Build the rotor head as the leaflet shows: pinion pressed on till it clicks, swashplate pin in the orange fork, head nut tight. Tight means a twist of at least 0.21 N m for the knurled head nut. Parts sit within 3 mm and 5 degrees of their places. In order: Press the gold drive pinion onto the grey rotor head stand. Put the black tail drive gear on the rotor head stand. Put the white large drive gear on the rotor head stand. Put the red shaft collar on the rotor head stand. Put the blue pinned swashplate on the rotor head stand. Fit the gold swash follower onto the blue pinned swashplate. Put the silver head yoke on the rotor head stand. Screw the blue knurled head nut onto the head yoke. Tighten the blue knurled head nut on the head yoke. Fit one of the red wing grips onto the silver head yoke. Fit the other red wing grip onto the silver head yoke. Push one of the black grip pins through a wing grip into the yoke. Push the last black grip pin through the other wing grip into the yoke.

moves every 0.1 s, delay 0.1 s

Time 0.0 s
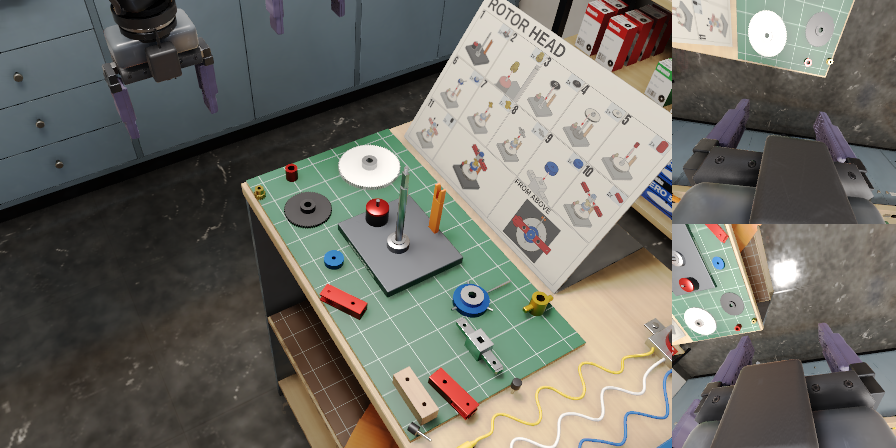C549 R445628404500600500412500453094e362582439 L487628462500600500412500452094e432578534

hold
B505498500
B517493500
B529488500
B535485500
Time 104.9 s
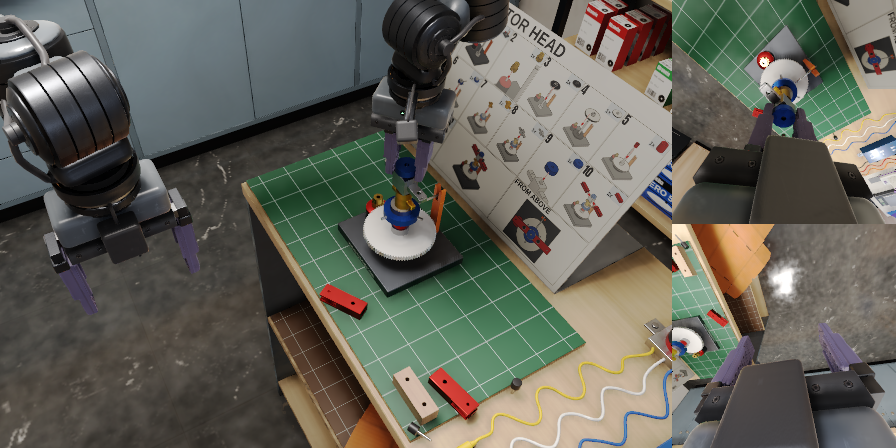C549 R449628339500600500412500452094e384583401 L522650402500600500593500462031e513580477

hold
L500500500500499500511
hold
L500500500500500500500
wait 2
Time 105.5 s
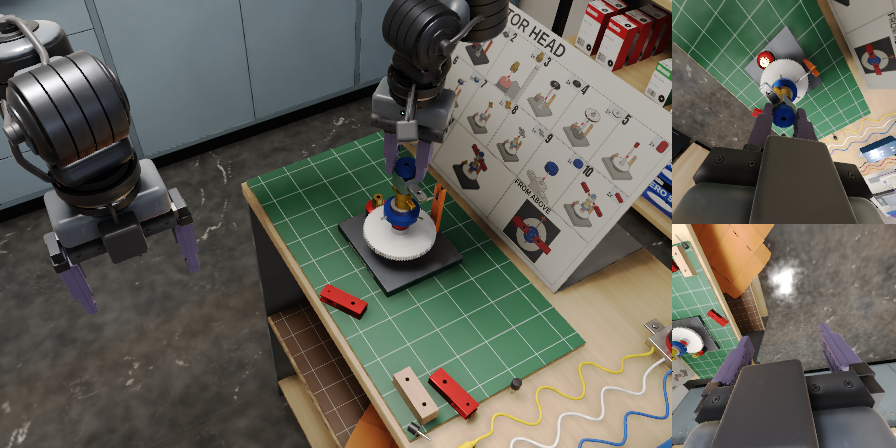C549 R449628339500600500412500452094e384583401 L522650402500600500593500463042e513580477

hold
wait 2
L500500500500498500500
L500500500500480500500e482499505
L500501500500458500500
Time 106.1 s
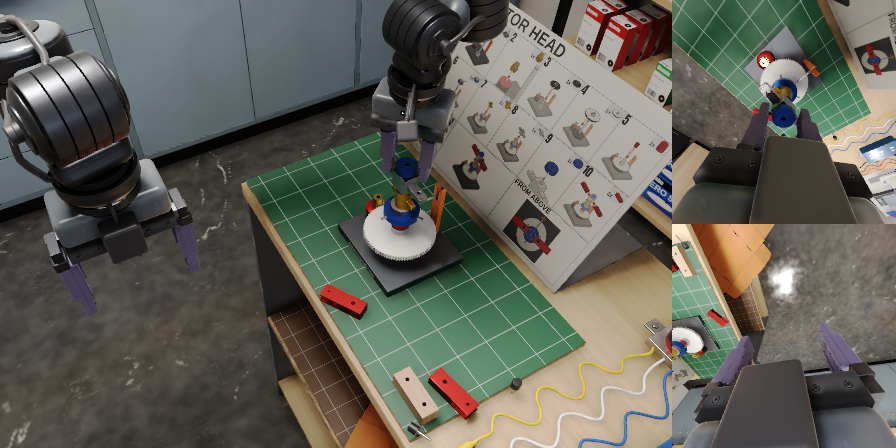C549 R449628339500600500412500452094e384583401 L523650401500600500595500468042e510580478

L499501501500448500500
L501499500500445499500
L501499500500445499500
L500500500499445499500
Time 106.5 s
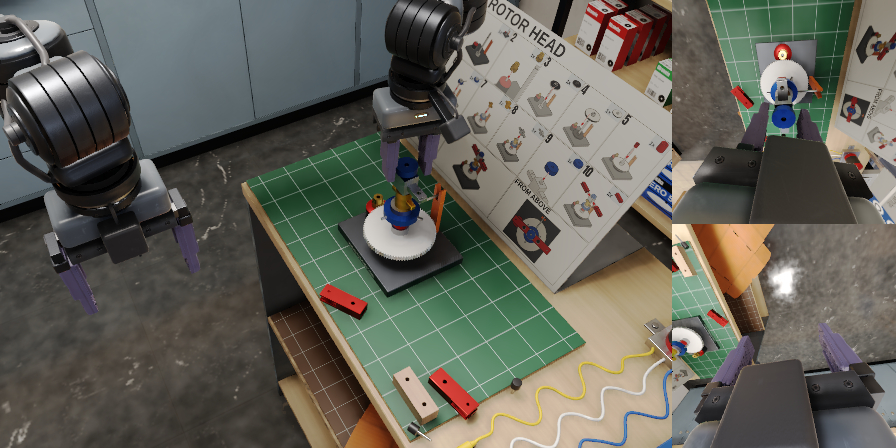C549 R449628339500600500412500452094e384583401 L523650402500600501589500546042e501579481

L500500500499445499500
L500500500500446500500
L500499499500446500500
L500500500500446499500
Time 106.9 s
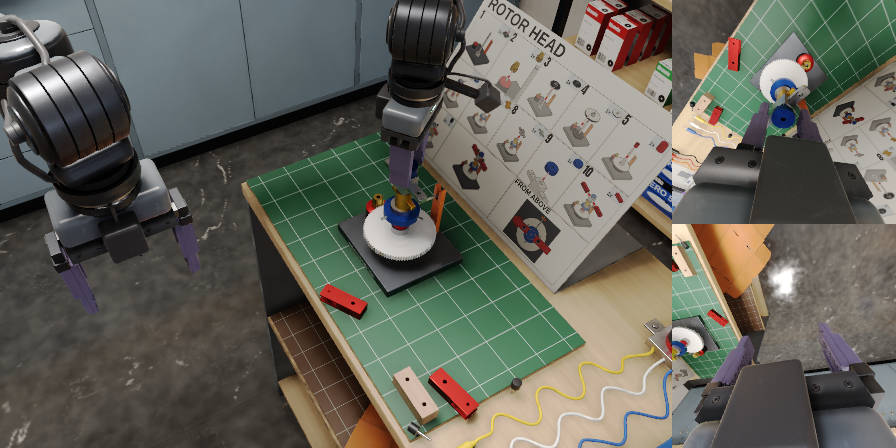C549 R449628339500600500412500452094e384583401 L522650402500600500524500597042e497577484

L500500501500446499500
L500500500500445500500
L500500499500445500500
L500500500500445499500
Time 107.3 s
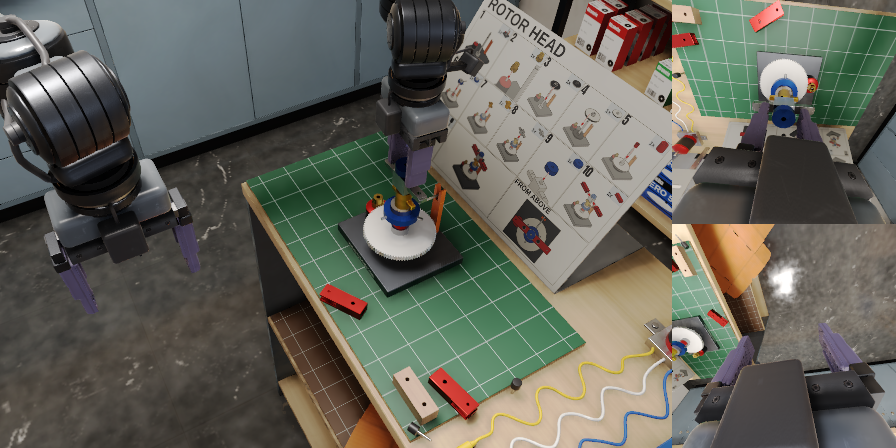C549 R449628339500600500412500452094e384583401 L522650402499600500443499582042e495576485

L501500500500446499500
L501500500500446500500
L500500500500445500500
L500500500500445499500
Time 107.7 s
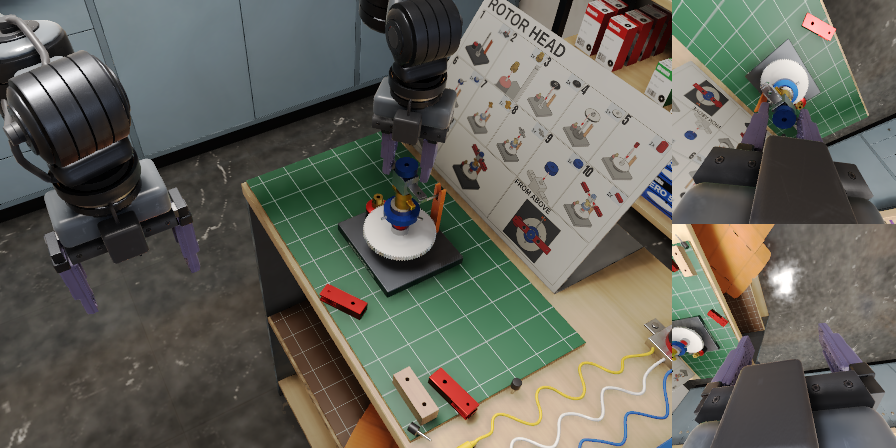C549 R449628339500600500412500452094e384583401 L523650402500600500401499511042e494576485

L500500500500446499500
L500500500500446500500e498505490
L500500500500445500500
L500500499500445500500
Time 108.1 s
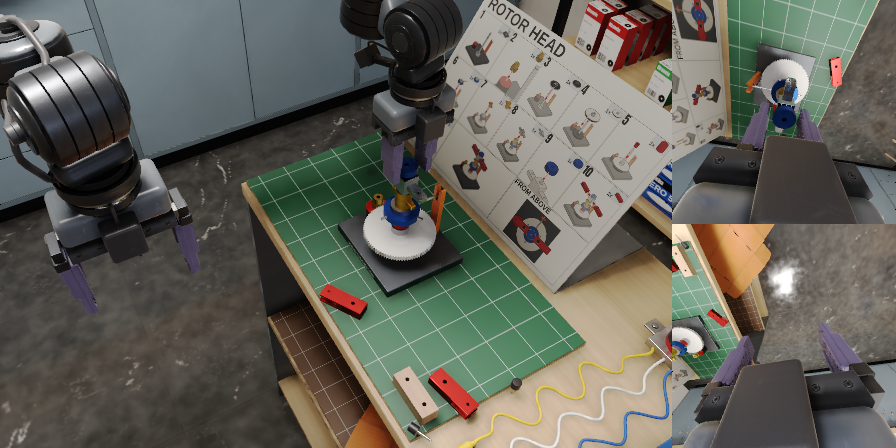C549 R449628339500600500412500452094e384584401 L522650402500600500426500433042e493578481

L500500500500446500500
L500500500500446500500
L500500500501445500500
L500501500501446500500e498503488
